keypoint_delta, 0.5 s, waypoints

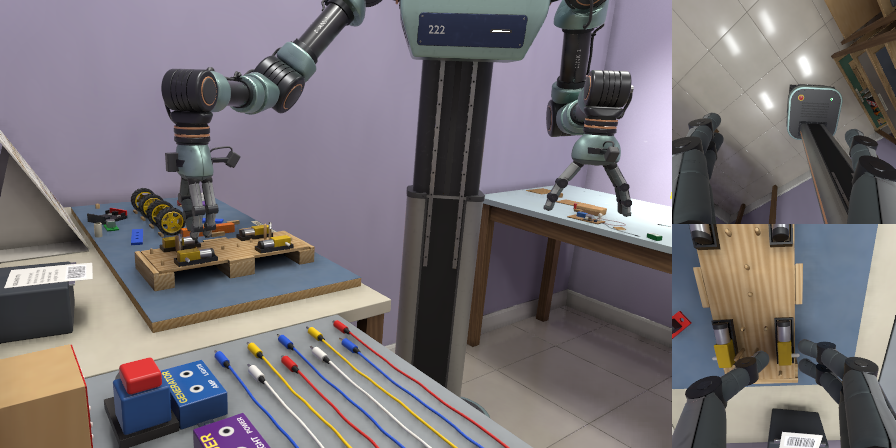R -239 261 896, 1 100 0, 57 -1 -82, 30, tips 0 -24 145, 12 23 147, -12 23 147. L 527 232 1050, 0 100 0, -99 0 12, 126, tips 0 75 145, 12 -74 147, -12 -74 147. Base. Camera 379, 1 27 96, 100 -4 0

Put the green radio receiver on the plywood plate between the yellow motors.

R500494499497500506502501498t500500500i500501500m500500500 L501500500 B500500499
